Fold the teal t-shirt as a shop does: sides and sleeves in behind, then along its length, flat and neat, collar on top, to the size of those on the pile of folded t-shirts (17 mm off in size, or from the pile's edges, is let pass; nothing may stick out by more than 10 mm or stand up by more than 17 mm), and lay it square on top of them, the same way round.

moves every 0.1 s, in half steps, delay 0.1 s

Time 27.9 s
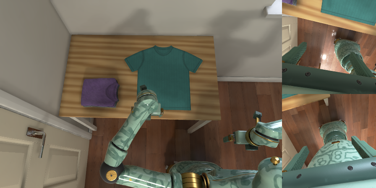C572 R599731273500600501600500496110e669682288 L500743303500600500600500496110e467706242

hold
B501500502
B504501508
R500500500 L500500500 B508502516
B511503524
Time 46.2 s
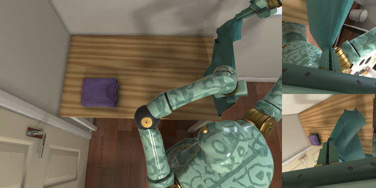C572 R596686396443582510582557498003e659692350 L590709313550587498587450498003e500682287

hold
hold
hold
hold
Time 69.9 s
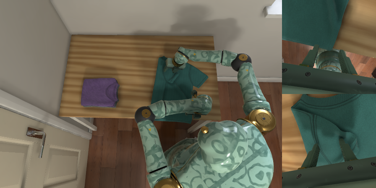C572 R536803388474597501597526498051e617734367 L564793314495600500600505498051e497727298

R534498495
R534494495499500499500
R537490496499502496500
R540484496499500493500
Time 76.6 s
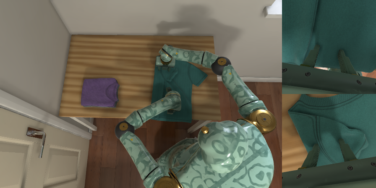C572 R527805392500600499600500491050e590733362 L533807323500600500600500490048e474740284

R479500504501492501500 L496502501500492500500
R483500502500494500500 L497502500500494500503
R487502501500496500500 L499502499500494500503
R493500501 L500502500500496500497
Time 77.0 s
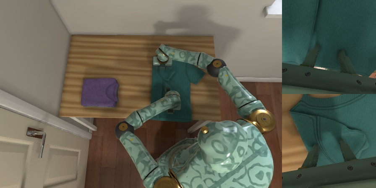C572 R523805393500600500600500497050e585733360 L532807324500600500600500496050e473741283

L500502500
hold
hold
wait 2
R500492500 L500494500500500500503
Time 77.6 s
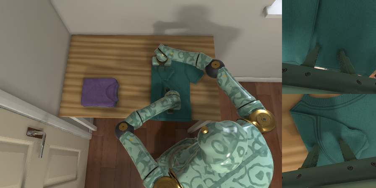C572 R522805393500600500600500497050e584734359 L532807324500600500600500498048e473741283

R500484500 L500488500
R500478500 L501482499
R501474499 L503476497
R511470498 L507474496
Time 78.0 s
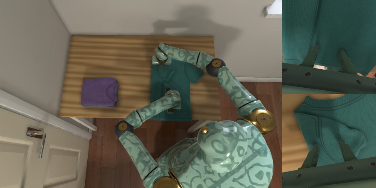C572 R522802393500600500600500497050e584732360 L532804324500600500600500498051e473739284

R526470498 L513474493
R545470496 L522474491500500503500
R557470493499500501500 L530474488
R564476492 L534480487
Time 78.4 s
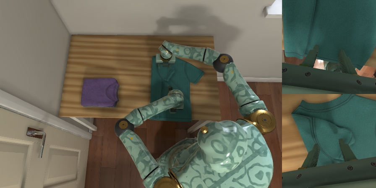C572 R528795392499600500600501497050e592727363 L535798322499600500600501498051e474735285

R567484492500500503500 L536486486
R567494492 L532492487500500503500
R567498492 L533498488
R572500492499500501500 L534500490
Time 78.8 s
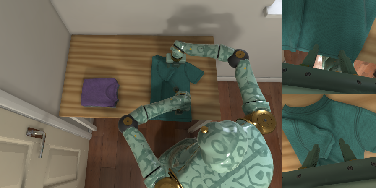C572 R542793391498600501600502497050e609724368 L542796320498600500600502498051e478732289

R575502493 L536500488
R580504491 L537500490500500503500
R581504490499500501500 L537500490
R581504490 L537500490e531506512
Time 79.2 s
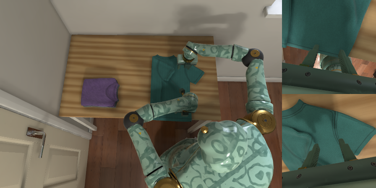C572 R559793389497600501600503497050e626724368 L550796318496600500600504498051e484731292

R580506491 L537502490
R577506491500500500500 L534502490500500500500
R572506492 L531502490501500501500
R565506494499500501500 L530500491
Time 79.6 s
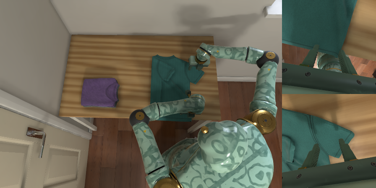C572 R575795388495600501600505497050e643724365 L558797316496600500600504498051e491731295

R557506493 L527500494
R548506493 L520502495499500501500
R537504496500500500500 L516502496
R521502496 L509500497
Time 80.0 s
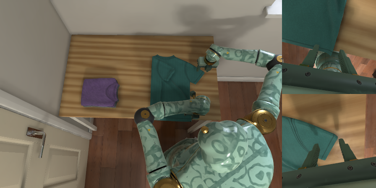C572 R587796386495600500600505497050e654724360 L563797315495600500600505498051e496731297

hold
hold
hold
R499502501 L501504499
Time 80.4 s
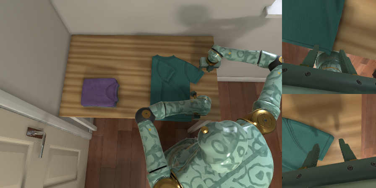C572 R589796386495600500600505498050e656724359 L563797314495600500600505498051e497731297

R500508503 L504508499
R501512504 L504514499
R501516504 L504516499
R501518501 L504518499
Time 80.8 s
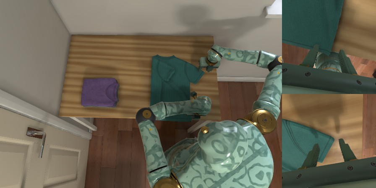C572 R589798387495600500600505498050e656725359 L564800314495600500600505497051e498732297

R500518503 L504518499
R500516503 L503516497
R500516500 L501516499
R500516500 L501516499
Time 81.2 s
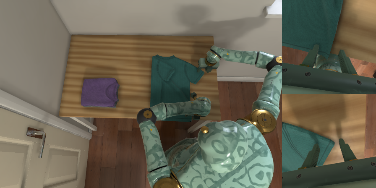C572 R589802388495600500600505497050e655726359 L565803314495600500600505497051e499735297

R500516500 L501516499
R501514499 L500514500
R501512499 L500512500
hold
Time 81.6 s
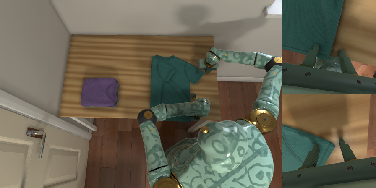C572 R589806388495600500600505498050e654727360 L565807314495600500600505498051e500737297

hold
R497504500500500500493 L496504498500500500493
R494504500500500500487 L493504498500500500487
R492504500 L492504500
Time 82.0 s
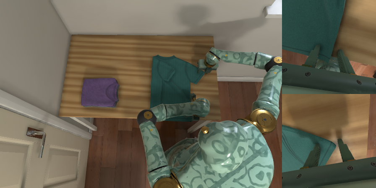C572 R589806388495600500600505497038e654727360 L565807314495600500600505498038e499738297

R490504498499500501491 L492504500500500500493
R490504498 L490504501
R492504500500500500496 L490504501500500500494
R492504500 L490504501
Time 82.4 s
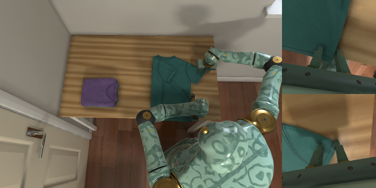C572 R587806388494600500600506497025e653728360 L563807314495600500600505498025e498738296

R494504500500500500493 L492504500500500500493
R494504500 L492504500e494508497
R494504500500500500494 L492504500500500500493e494510497
R492504500 L492504500
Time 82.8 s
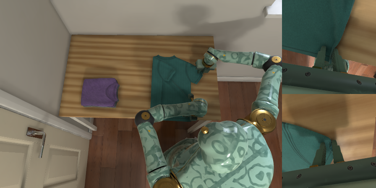C572 R586806388494600500600506497012e652728361 L562807314495600500600505498011e497738296

R493504498499500499497 L492504500500500500497
R492504500 L490504501
R494506500500500500495 L490506501
R492506500 L490506501499500501495
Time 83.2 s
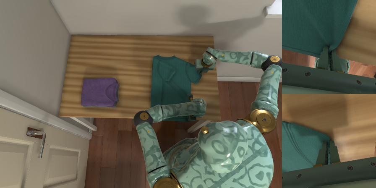C572 R584806388495600500600505497003e650728361 L561807314495600500600505497006e495738295

L492506500
R494506500
hold
L496506501
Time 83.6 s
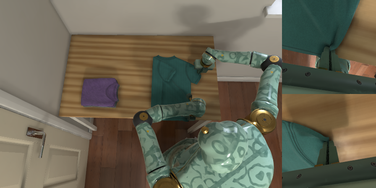C572 R583806388494600500600506497003e650728362 L560807314495600500600505497002e494738295

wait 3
R497492500 L496500501501500499500
R496480501500500497500 L494492500
R493464501502500496500 L496486498500500497500
R490456498 L497480497499500496500
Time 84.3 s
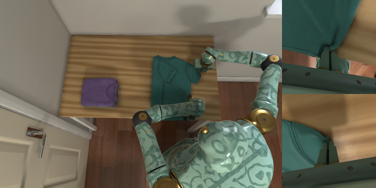C572 R583804388495600500600505497003e649727362 L559806314496600500600504497002e493738295

R489454500502500496500 L497478497500500494500
R486454502502500496500 L496480498500500494500
R480456502502498496500 L493482501500500492500
R476458501503500494500 L492482500499500490500
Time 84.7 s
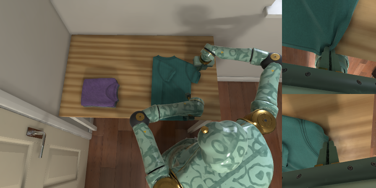C572 R580795388498600502600502497003e647724363 L558802314499600500600501497002e490736294

R470458500503500494500 L487484498499500490500
R465460500503500494500 L484486498500500489500
R459464500503500494500 L482488498500500489500
R456470500503500494500 L482490498500500489500
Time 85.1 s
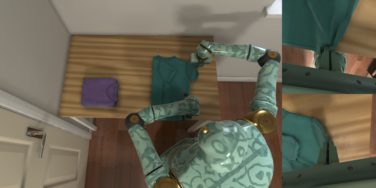C572 R574786389501600504600499498003e641719365 L556799314507600500600493497002e484736291

R456478500503500494500 L483494499499500487500
R456484500504500496500 L483498499499500487500
R455486501504500496500 L483498499499500487500
R452488501504500496500 L482496501500500489500
